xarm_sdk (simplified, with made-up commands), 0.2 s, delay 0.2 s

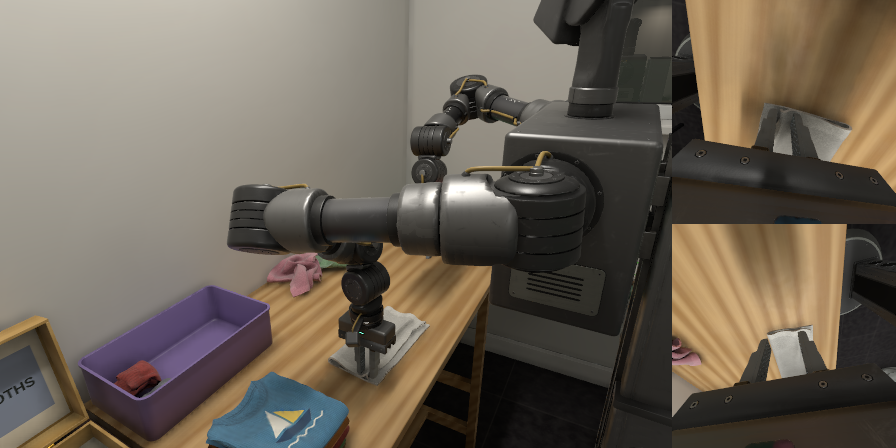R 399 -191 156, 0 21 -98, -100 0 0, 39. L 373 138 24, 0 1 -100, 100 -2 0, 20. Base. Camera -8 794 662, 52 -77 -37, -83 -55 -4
right.set_servo_cartesian([399.3, -191.1, 156.3, 180.0, 12.2, -90.1])
right.set_gripper_position(302)
left.set_servo_cartesian([373.2, 138.2, 24.2, -179.8, -0.4, 89.0])
left.set_gripper_position(158)
base.move(0.0, 0.0, 0.0)

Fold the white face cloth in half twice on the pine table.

right.set_servo_cartesian([399.2, -190.6, 156.4, 180.0, 12.2, -90.1])
left.set_servo_cartesian([373.3, 138.2, 24.1, -179.8, -0.3, 89.0])
left.set_gripper_position(127)
base.move(-0.1, 0.0, 0.0)
